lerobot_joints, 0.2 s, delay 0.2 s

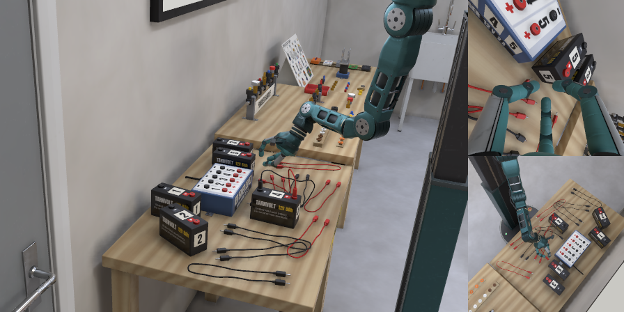R joints 35 4 85 33 -86 17, 482 -167 105, 68 -18 -71, 24 -86 45, 27, tips 0 -22 152, 19 11 152, -19 11 152. Torso joints 843. Base. Camera 99 1633 888, 25 -89 -39, -95 -30 6
{"j1.pos": 35.2, "j2.pos": 4.2, "j3.pos": 84.9, "j4.pos": 33.4, "j5.pos": -85.8, "j6.pos": 16.6, "grip.pos": 18, "thumb_x.pos": 0.0, "thumb_y.pos": -21.6, "thumb_z.pos": 152.3, "index_x.pos": 18.7, "index_y.pos": 10.8, "index_z.pos": 152.1, "middle_x.pos": -18.8, "middle_y.pos": 10.9, "middle_z.pos": 152.0, "t1.pos": 843.4, "forward.pos": 0.0, "left.pos": 0.0, "turn_left.pos": 0.0}

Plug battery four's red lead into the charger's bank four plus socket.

{"j1.pos": 36.7, "j2.pos": 6.4, "j3.pos": 72.7, "j4.pos": 37.1, "j5.pos": -80.8, "j6.pos": 22.4, "grip.pos": 18, "thumb_x.pos": 0.0, "thumb_y.pos": -21.5, "thumb_z.pos": 152.2, "index_x.pos": 18.5, "index_y.pos": 11.1, "index_z.pos": 152.0, "middle_x.pos": -18.9, "middle_y.pos": 10.6, "middle_z.pos": 152.0, "t1.pos": 843.4, "forward.pos": 0.1, "left.pos": 0.0, "turn_left.pos": 0.0}
